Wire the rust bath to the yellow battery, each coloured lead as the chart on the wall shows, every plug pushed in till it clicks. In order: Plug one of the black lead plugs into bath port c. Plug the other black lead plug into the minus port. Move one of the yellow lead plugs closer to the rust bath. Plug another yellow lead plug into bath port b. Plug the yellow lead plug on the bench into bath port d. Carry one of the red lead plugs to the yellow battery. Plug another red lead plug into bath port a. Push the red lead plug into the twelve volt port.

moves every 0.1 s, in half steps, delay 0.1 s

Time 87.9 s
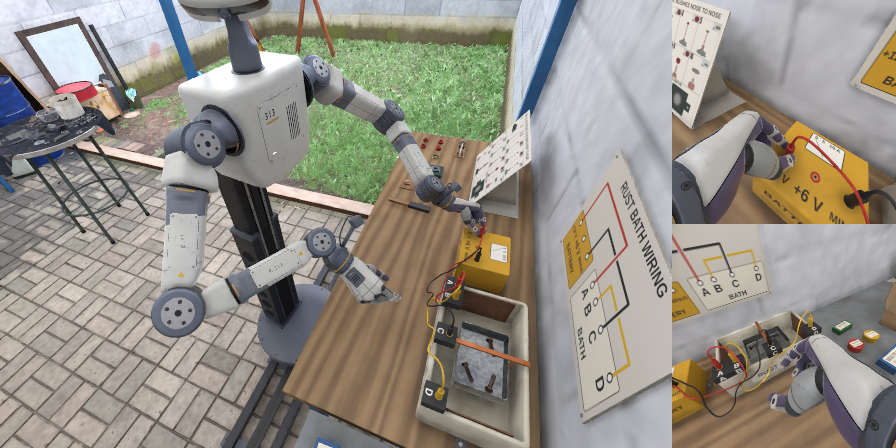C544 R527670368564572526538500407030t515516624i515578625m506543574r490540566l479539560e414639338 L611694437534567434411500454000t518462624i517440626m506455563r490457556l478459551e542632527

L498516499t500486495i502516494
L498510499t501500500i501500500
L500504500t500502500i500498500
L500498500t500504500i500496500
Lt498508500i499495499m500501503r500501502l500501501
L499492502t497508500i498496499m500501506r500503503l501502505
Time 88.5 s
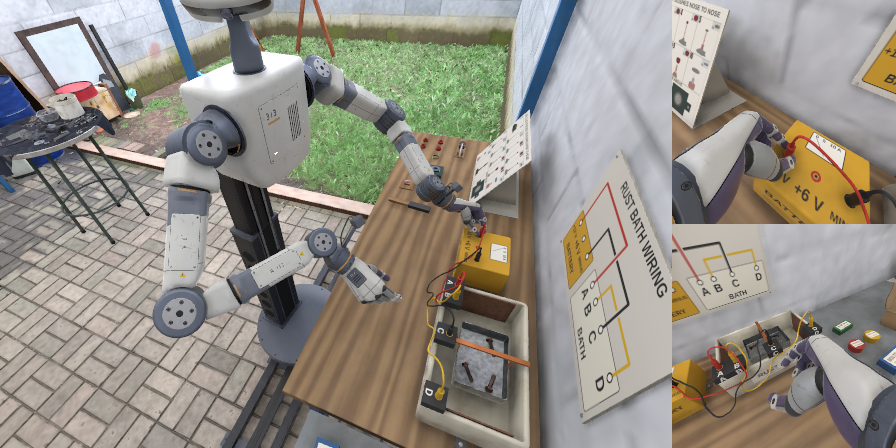C544 R527670368564572526538501407030t515516624i515578625m506543574r490540566l479539560e414639338 L611694437533568434411499454004t518465624i517436626m506455563r490457556l478459551e542632528

L493484512i498499499r500502506l501501504
L489476524t498502500i499501500m500500506r500501504l501502504
L478472530500504500500m500499504l501501504
L466468534500508500500t500507500i500495500m500499503r500500502l500500504
L445470539503516499500t500513500i500489500m500500502r500500502e488458566
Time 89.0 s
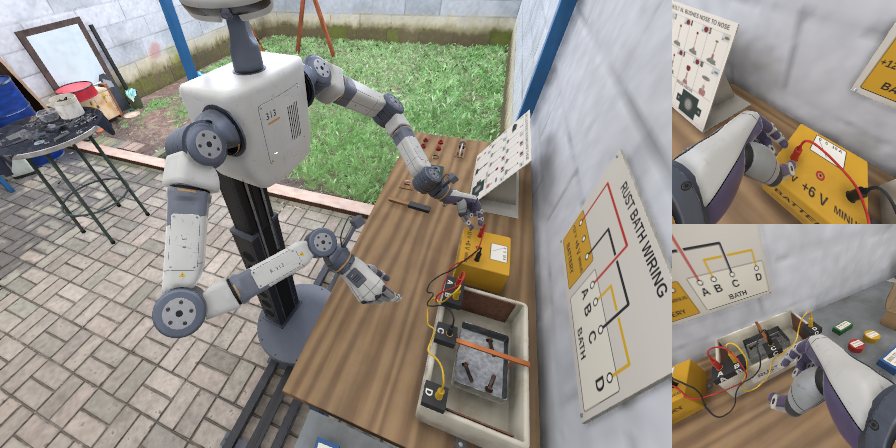C544 R527670368564572527538501407030t515516624i515578625m506543574r490540566l479539560e414639338 L606687443531568433410499457013t515472624i515433626m506455571r490459562l479461558e541627537

L424470544503526499500m500500502r500500502l500500502e482448577
L414470542502530501500r500500502e475444578
L414472540502528501500m500501502r500500502e472446569
L432476534500524500500r500500502e475452555
L451484522500518500500
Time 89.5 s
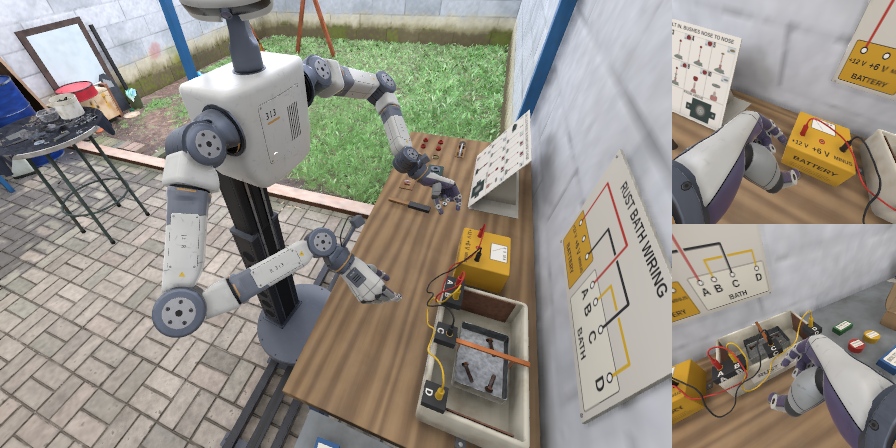C544 R527670368564572527538501407030t515516624i515578625m506543574r490540566l479539560e414639338 L585680453517569430403500477030t515484624i515423626m506456574r490460565l478461560e536616553

L475492510
hold
L502502501499502502500
L502502501
hold
